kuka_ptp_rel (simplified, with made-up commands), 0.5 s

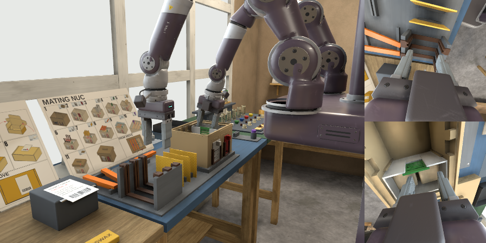R joints -16 27 33 96 -11 12 -68, 461 -86 115, 21 1 -98, 98 8 21, 54. L joints 15 22 26 106 1 26 -101, 402 278 150, 1 -1 -100, -100 -8 0, 56. Torso joints 758. Base. Camera -121 855 379, 58 -78 -21, -80 -60 -1

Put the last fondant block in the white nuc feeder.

R: PTP_REL {A1 -0.21, A2 1.39, A3 -2.38, A4 1.95, A5 10.29, A6 9.48, A7 -9.60}
R: GRIP(0.7)
L: PTP_REL {A1 -0.02, A2 0.06, A3 -0.02, A4 -0.07, A5 -0.02, A6 0.05, A7 0.03}
